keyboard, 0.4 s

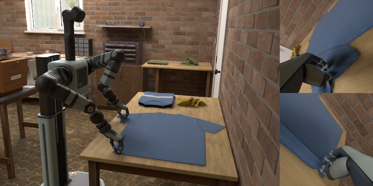R -106 626 1189, 2 100 0, 98 -2 -21, 2, tips 14 36 101, 17 49 104, 3 51 104, -10 50 102. L -102 627 1665, 4 100 1, -99 4 -14, 2, tips 14 -36 101, 17 -49 104, 4 -51 104, -10 -50 102. Base. Camera 1438, 1 26 97, 100 -2 0

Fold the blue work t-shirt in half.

R> d3 x2 thumb 0 6 -2 index 0 -5 -1 middle 0 -4 0 ring 0 -1 0 L> d3 w1 x2 thumb 1 -8 -3 index 0 4 -1 middle 0 3 -1 ring 0 2 0
